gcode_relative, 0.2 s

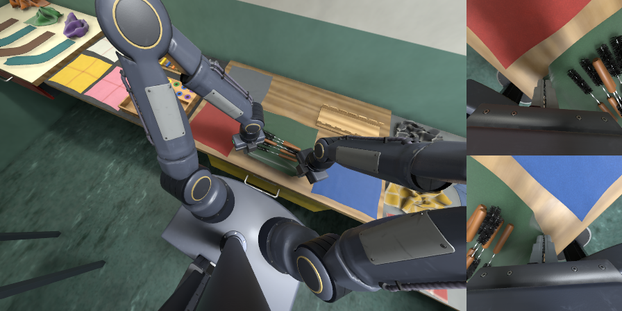R 317 -108 858, 1 0 -100, -67 -75 0, 2. L 301 126 860, 0 0 -100, 75 -66 0, 2. Base. Head 30 66. Camera 23 30 1464, 35 20 -91, 50 -87 0

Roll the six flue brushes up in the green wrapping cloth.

T1 G91 G1 X10.5 Y0.9 Z10.7 A0.0 B0.0 C0.0 S3.1
T2 G91 G1 X11.6 Y0.9 Z10.7 A0.0 B0.0 C0.0 S3.0
